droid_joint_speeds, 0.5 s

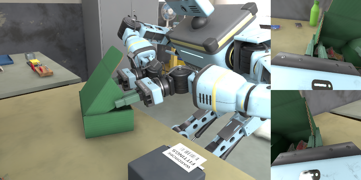R joints 142 -3 -116 100 23 -95 119, 622 57 874, 99 -6 -13, -6 -100 0, 2. L joints 117 63 -85 131 8 -64 82, 614 244 882, 97 -8 -24, -9 -100 -2, 16. Torso joints 233. Base. Camera 766 787 1143, -33 -87 -37, -93 36 0

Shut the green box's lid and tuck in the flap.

[0.00, 0.00, 0.00, 0.00, 0.00, 0.00, 0.00, 1.00, 0.34, 0.34, 0.06, 0.21, 0.88, 0.21, -0.84, 0.48, 0.000, 0.000, 0.000, 0.000]
